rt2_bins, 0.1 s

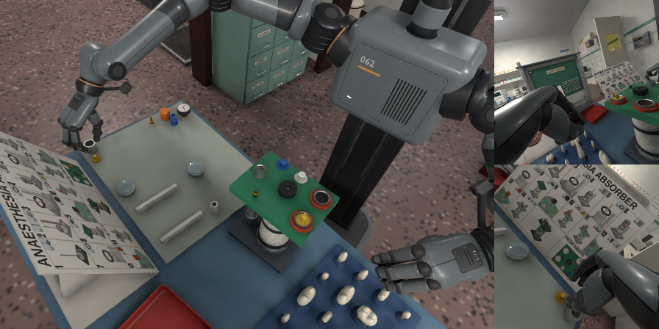R 634 -557 78, 4 0 -100, 99 9 4, 26, tips 17 25 123, 25 68 125, 6 68 125, -13 40 66. L 529 177 235, 23 -53 -82, -84 32 -44, 0, tips 16 -38 123, 24 -49 124, 6 -50 124, -13 -51 121. Base. Camera 849 101 723, -53 -35 -77, -62 78 7

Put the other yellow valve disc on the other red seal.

0 128 128 125 128 128 128 185 128 128 128 128 128 128 128 128 128 128 128 128 128 128 128 128 128 128 255 128 128 128 128 128 128 128 128 128 128 128 128 128 128 128
